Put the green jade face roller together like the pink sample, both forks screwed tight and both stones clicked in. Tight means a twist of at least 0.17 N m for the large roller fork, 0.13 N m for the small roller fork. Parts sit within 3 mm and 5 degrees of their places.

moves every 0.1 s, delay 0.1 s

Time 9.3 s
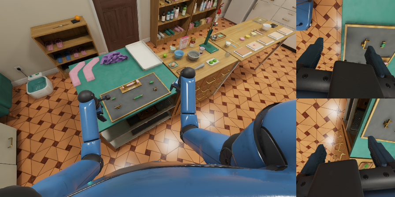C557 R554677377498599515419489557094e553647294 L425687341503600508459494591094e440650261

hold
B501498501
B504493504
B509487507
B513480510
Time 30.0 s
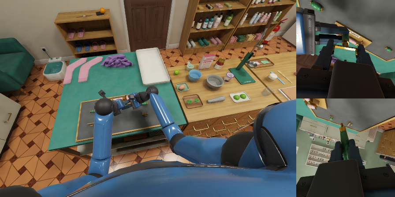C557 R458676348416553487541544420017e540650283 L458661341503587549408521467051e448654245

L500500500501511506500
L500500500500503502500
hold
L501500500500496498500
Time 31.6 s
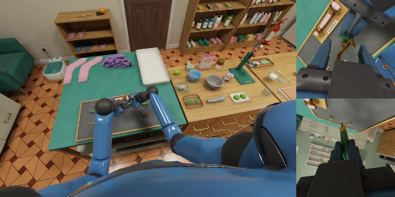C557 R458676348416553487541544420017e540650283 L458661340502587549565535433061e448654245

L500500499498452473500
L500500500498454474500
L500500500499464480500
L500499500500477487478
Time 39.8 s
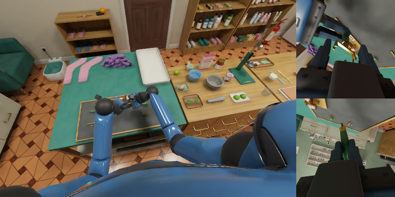C557 R458675348416553487540544419017e540650283 L458662341502587549439540432061e448654245

L500500499498452473500
L500499500499452473500
L500499500499452473500
L500500500498452473500
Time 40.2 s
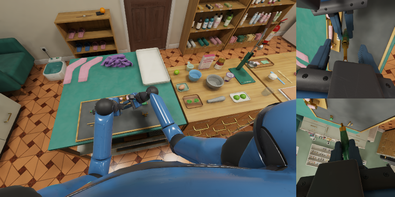C557 R458675348416553487540544419017e540650283 L458662341502587549519548414061e448654245

L500500500498453473500
L500500500499452473500
L500500499499452473500
L501499499498452473500
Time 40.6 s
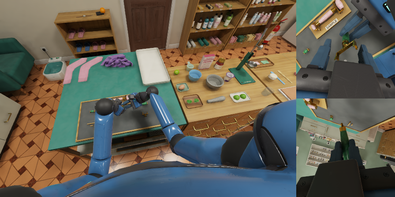C557 R458675348416553487540544419017e540650283 L458662341502587549586523455061e448654245

L500499500498454474500
L500500500499464480500
L500500500500477487478
L500500500500489493500
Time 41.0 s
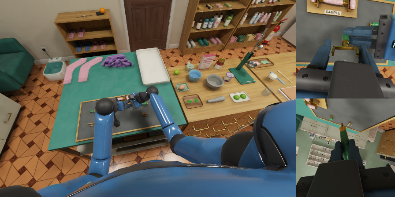C557 R458675348416553487540544419017e540650283 L458662341502587549599490513061e448654245

hold
hold
L500499499500500500500
hold
hold
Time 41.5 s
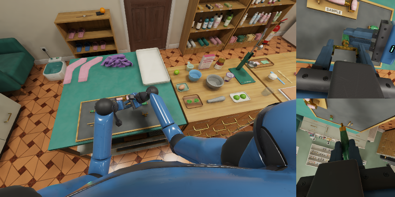C557 R458675348416553487540544420017e540650283 L458662341503587549597486519051e448654245

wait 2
L501500500501520512500
L501500500501541523500
L500500499501547527500
L500499499502548527500
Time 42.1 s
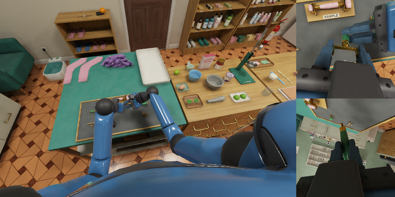C557 R458675348416553487540544419017e540650283 L458662341503587549597509479051e448654245

L500499500501548527500
L500499500501548527500
L500500500502548527500
L500500499502548527500
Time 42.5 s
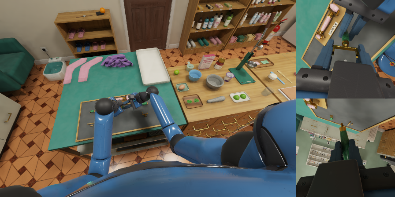C557 R458675348416553487540544419017e540650283 L458662341503587549548542423051e448654245

L500499499502548527500
L500499499502548528500
L500500500502548528500
L500500500501548527500
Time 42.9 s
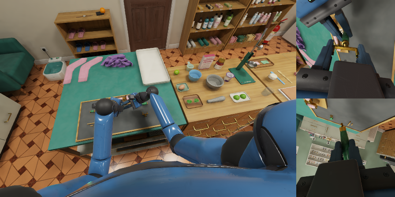C557 R458675348416553487540544420017e540650283 L458662341502587549466547419051e448654245

L500500500501548527500
L500500500502546526500
L500499499502536520500
L500499499501524513510
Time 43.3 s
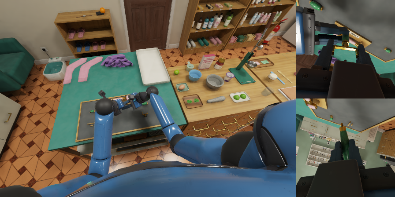C557 R458676348416553487540544420017e540650283 L458662341503587549409522466051e448654245

L500499499500512507500
hold
L501500500
L500500500500496498500
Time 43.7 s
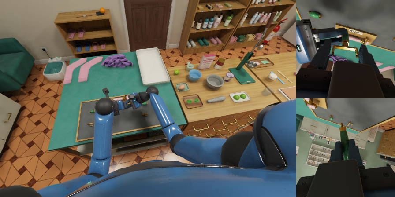C557 R458675348416553487540544420017e540650283 L458662341502587549403513481062e448654245

L500500500500479488500
L500499500499461478500
L500499499499454474500
L500500500499452473500
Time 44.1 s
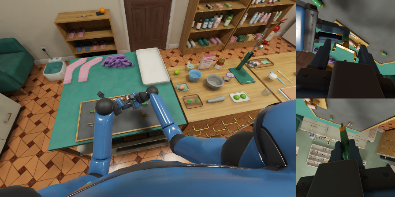C557 R458675348416553487540544419017e540650283 L458662341503587549417529452061e448654245

L500500500498452473500
L500500500498452473500
L500500500499452473500
L500500499499452473500
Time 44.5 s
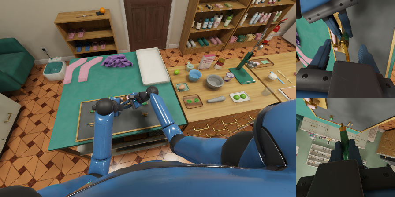C557 R458675348416553487540544419017e540650283 L458662341502587549487549414061e448654245

L500499499498452473500
L500499500498452473500
L500500500499452473500
L500500500499452473500
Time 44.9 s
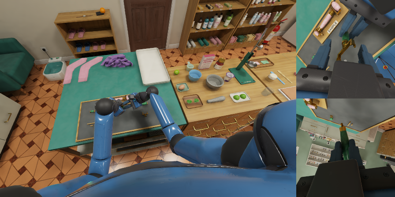C557 R458675348416553487540544420017e540650283 L458662341502587549566535434061e448654245

L500500500498452473500
L500499500498454474500
L500499499499465480500
L500500500500477487478
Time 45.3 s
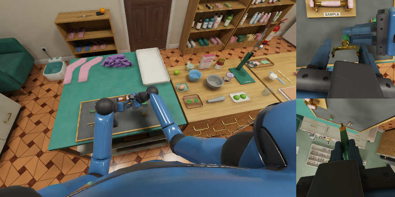C557 R458675348416553487540544419017e540650283 L458662341502587549600495504061e448654245

L500500500500488493500
hold
hold
hold
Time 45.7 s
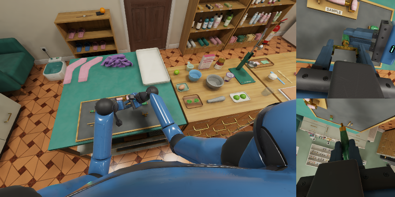C557 R458675348416553487540544419017e540650283 L458662341502587549597486519052e448654245

hold
L501500499501521511500
L501500499501541523500
L500500500501547527500
L500500500501548527500
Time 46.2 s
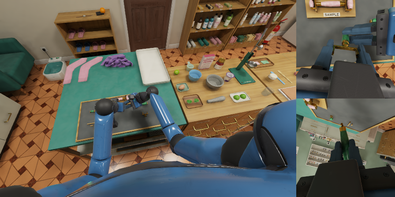C557 R458675348416553487540544420017e540650283 L458662341502587549599504489051e448654245

L500500500501548527500
L500500500502548527500
L500500499502548527500
L500500499501548527500
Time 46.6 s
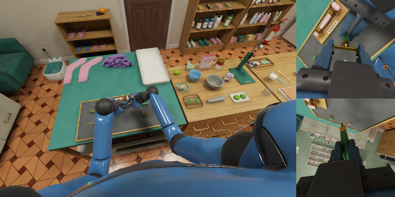C557 R458676348416553487540544419017e540650283 L458662341503587549565536433051e448654245

L500500500501548528500
L500500500502548527500
L500500500502548527500
L500500499502548528500
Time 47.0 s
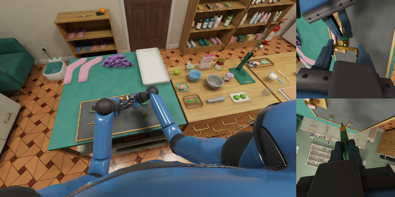C557 R458676348416553487540544420017e540650283 L458662341503587549476548416051e448654245

L501500499502548528500
L500500500501546526500
L500499500501536520500
L500500500501523513500
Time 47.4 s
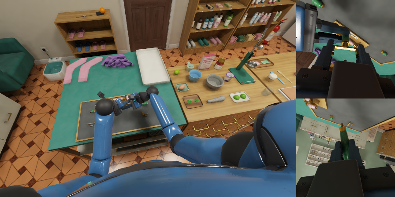C557 R458676348416553487540544420017e540650283 L458662341503587549412525460051e448654245

L500500500501512507500
hold
hold
L500499499500500500510
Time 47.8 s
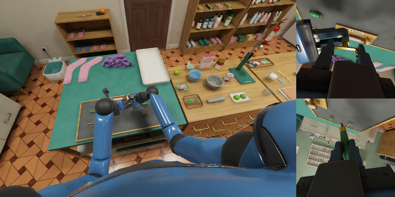C557 R458675348416553487540544420017e540650283 L458662341503587549403514481051e448654245

hold
hold
hold
L500500500500496498500
L500500500499479488500
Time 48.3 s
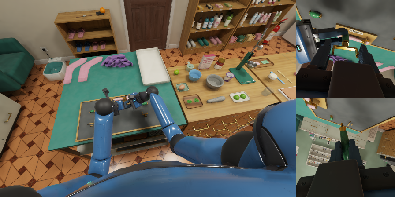C557 R458675348416553487540544419017e540650283 L458662341503587549403514481061e448654245

L501500500499461478500
L500500500499454474500
L500500500498453474500
L500499500498452473500
